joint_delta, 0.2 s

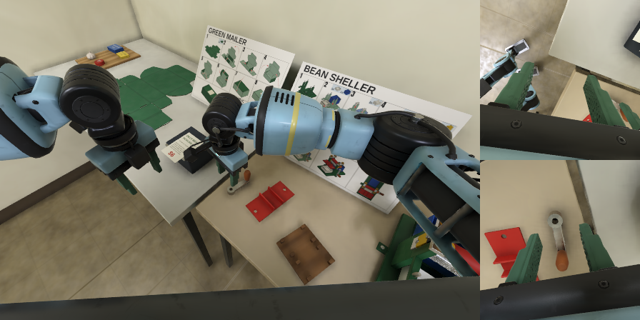R joints 102 8 -89 81 -101 88 -55, 499 14 883, 0 0 -100, 79 61 0, 46. L joints 117 47 -94 116 92 -88 -57, 440 200 972, 0 1 -100, 81 -59 -1, 61. Torso joints 439. Base. Head -3 50. Camera 173 -4 1345, 64 -3 -77, -5 -100 0

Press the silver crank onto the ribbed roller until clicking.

B500500500
